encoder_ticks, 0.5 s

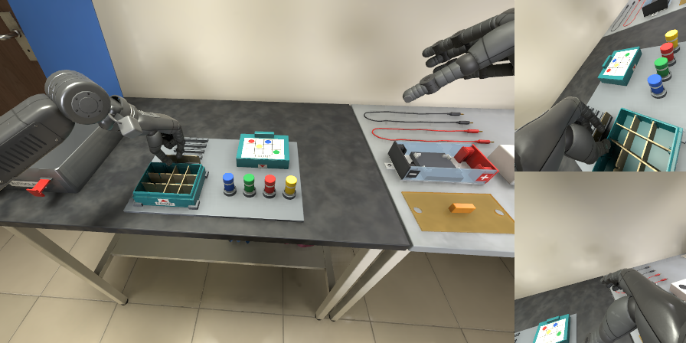R joints 114 68 -60 127 -111 83 -72, 498 -226 312, 50 55 -67, 81 -58 13, 96, tips 15 -12 123, 21 106 124, 4 106 125, -13 107 122, -28 104 102. L joints 87 50 -63 94 81 -69 3, 595 206 70, 1 -2 -100, -78 62 -2, 5, tips 15 -32 124, 15 -60 125, 6 -44 74, -10 -41 66, -21 -39 60. Torso joints 158. Camera 183 0 437, 70 0 -71, 0 -100 0
3345,2819,1369,3497,785,2987,1223,96,15,-12,123,21,106,124,4,106,125,-13,107,122,-28,104,102,3041,2616,1336,3122,2965,1266,2082,5,15,-32,124,15,-60,125,6,-44,74,-10,-41,66,-21,-39,60,158

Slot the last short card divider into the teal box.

3346,2819,1370,3497,785,2987,1223,96,15,-12,123,21,106,124,4,106,125,-13,107,122,-28,104,102,3085,2535,1268,3120,2692,1154,2574,5,15,-32,124,15,-60,125,6,-43,74,-10,-41,65,-21,-39,60,158
